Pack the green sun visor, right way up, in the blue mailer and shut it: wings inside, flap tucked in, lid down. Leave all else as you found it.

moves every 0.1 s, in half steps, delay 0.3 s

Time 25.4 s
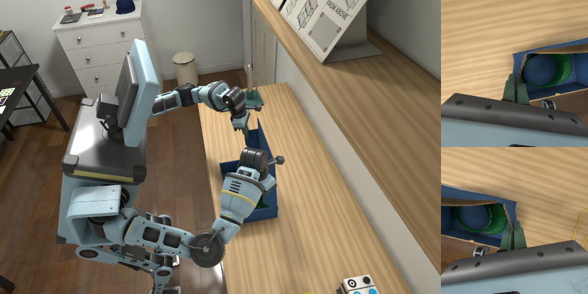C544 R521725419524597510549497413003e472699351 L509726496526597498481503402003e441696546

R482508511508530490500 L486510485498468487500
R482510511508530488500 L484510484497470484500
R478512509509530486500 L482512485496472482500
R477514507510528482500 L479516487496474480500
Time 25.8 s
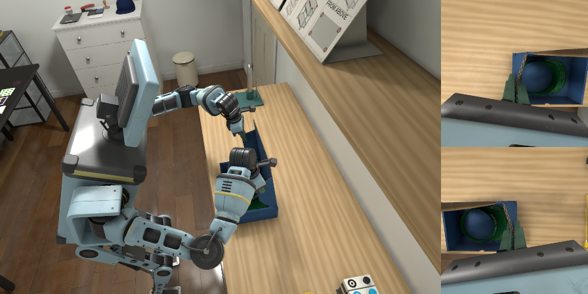C544 R517727421532594508529498404003e472702350 L506727493533594503502502400003e440699547

R475518504509522480500 L477520488497478478500
R474522502510518478500 L474524489499482477500
R471526499507512479500 L473528493499488477500
R472530497504506480500 L472530495500494481500
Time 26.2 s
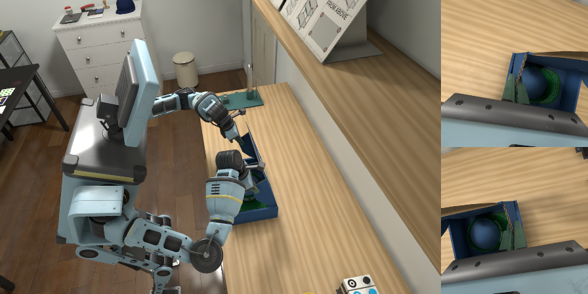C544 R511730423549587506509503400003e470706349 L501730489549587509522497403003e438703548

R474534496503502484500 L473534497503498484500
R477536494501500485500 L475536498503500484500
R479540493501500485500 L477538501504500487500
R479540493501500485506 L477540501504502487500
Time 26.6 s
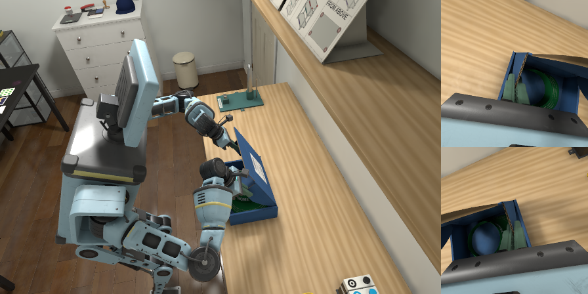C544 R506735423561579508506506400003e467712344 L496735488561578511525495403003e434709551

R481538494500500487500 L481536500504502487506
R487532496499500489500 L485530501503500491500
R493520496498500493500 L491520501501498496500
R497510497
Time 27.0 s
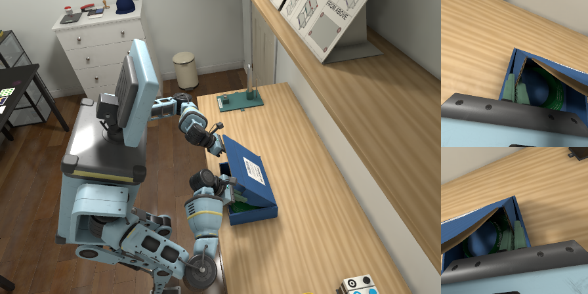C544 R501742422571570510508506401003e463718340 L491743487571569512522495403003e430715554

hold
hold
hold
hold
L500502500499500502519
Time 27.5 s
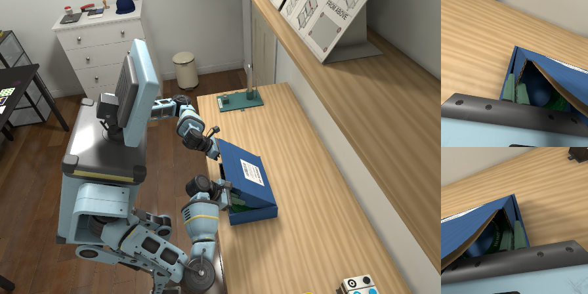C544 R500744422574567511509506401003e462720340 L490745487573567513522495403003e429716554

hold
hold
hold
L488508498501498504500
L466526495498498512500e497504501
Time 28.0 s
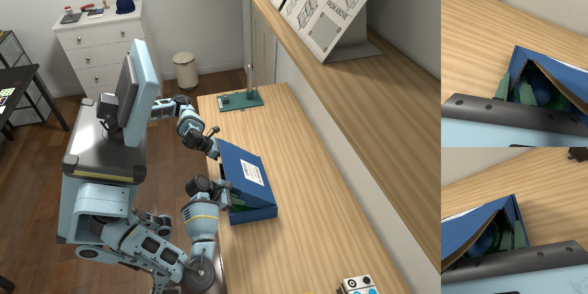C544 R500744422574567510509506401003e462720340 L490745487572568512522495403022e428716554

L452538492496500518500
L449538494498500518500
L459528509499510515500
L474512540500526506500
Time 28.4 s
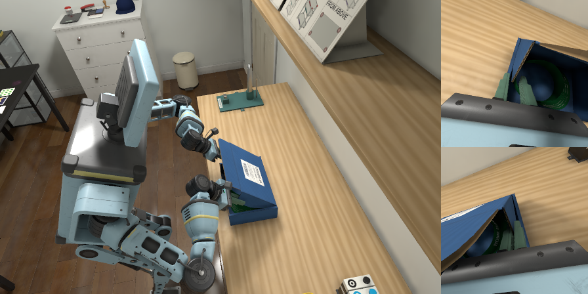C544 R500744422574567510509506401003e462720340 L483750486567573512523495403022e428718554

L485498569499540502500
L487492589497552501500e363446600
L512486590494550504500
L551478582489536509500
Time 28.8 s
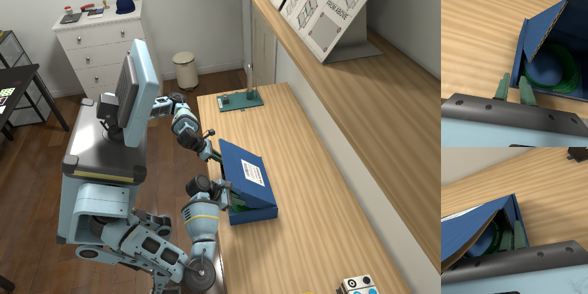C544 R500744421573567510509505401003e462720340 L477753494563578501506496400022e415714566

L588468570483520513540
L607466557480510516540
L612470537476508515540
L609476520470508513540
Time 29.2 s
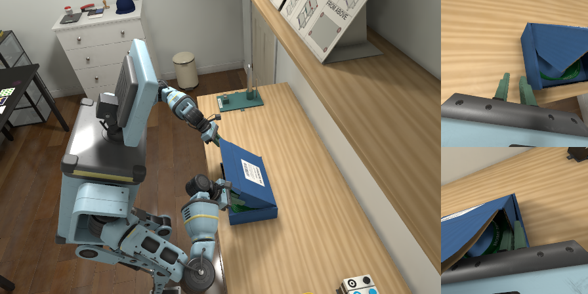C544 R499744421573567510509505400003e462720340 L486749512555580478479487403029e399703576

L604482503463512509533
L590492475454516499500
L576500449444520492500
L563506437441522489500
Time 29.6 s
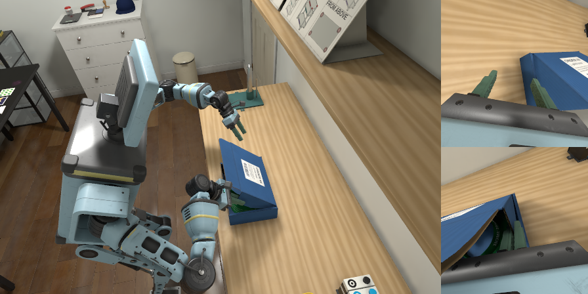C544 R499744421573567510509505400003e462720340 L510743517545578456475464410086e414705569

L553512431443520487500
L540522425449518487500
L525532424461514491500
L507538435479506495500
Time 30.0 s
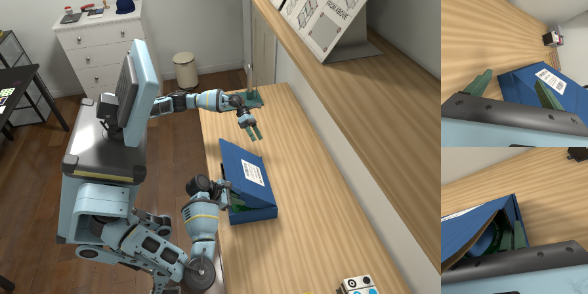C544 R499744421573567510509505400003e462720340 L525744505539548422459433438091e426718555

L497536453
R502502501 L495522477
L498506493
hold
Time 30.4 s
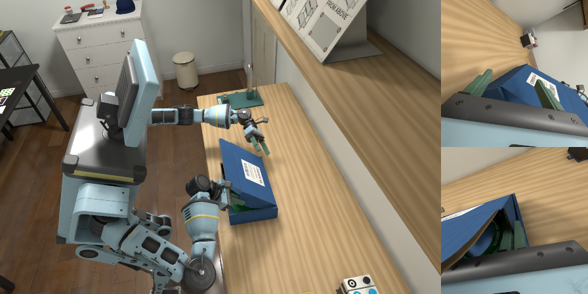C544 R500744421573567510509505401003e462720340 L527751491536530412452425455091e431727544

hold
L491512495500502500500
L480524489500504500500
L476526490500504500500
L479518493
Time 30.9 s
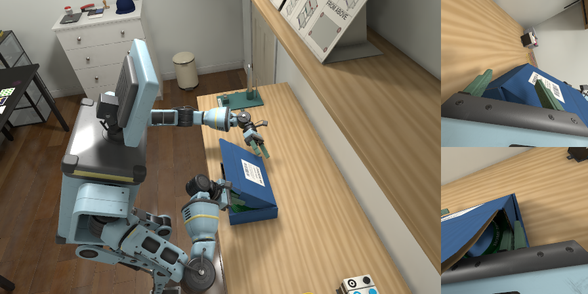C544 R500744422573567510509505400003e462720340 L527752490536530412452425455091e431728544

L488510498
R500504500499502502519 L492510497
R488514498498502506500
R472526497499500510500
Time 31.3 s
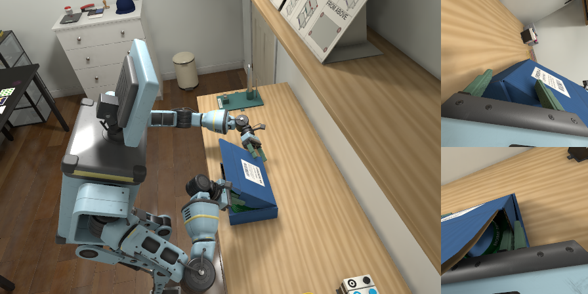C544 R500745421573567510509506401003e462720340 L523756488535529411451425456091e428730545

R457532496497500514500
R454536493497500516500e492510497
R458534494497500514500e495506496
R467526491499498510500e497494489
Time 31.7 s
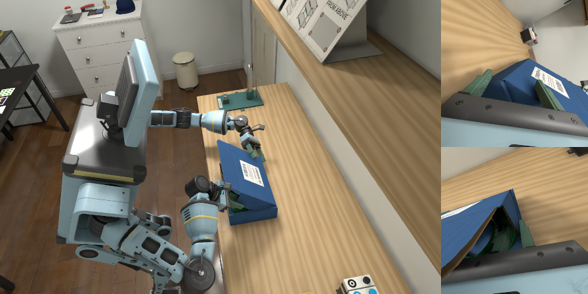C544 R494749421569572509508505400022e461722340 L522756488534529411451424456091e427731545

R483514469500482506500e484466442
R499500441499466502500
R503492421497452501500
R503482417496444501540
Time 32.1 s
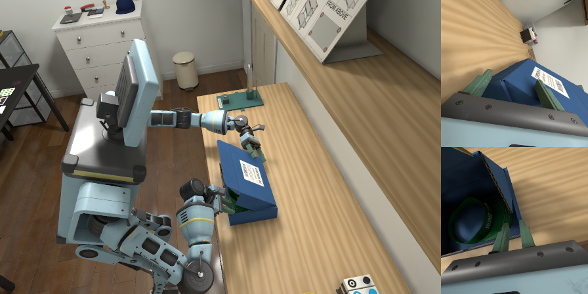C544 R487755417562577512513505401022e459720334 L522756488534529411451424457091e428731545

R499458441485442499540
R494432473473444497540
R491412503463448496540
R489402520458450494500
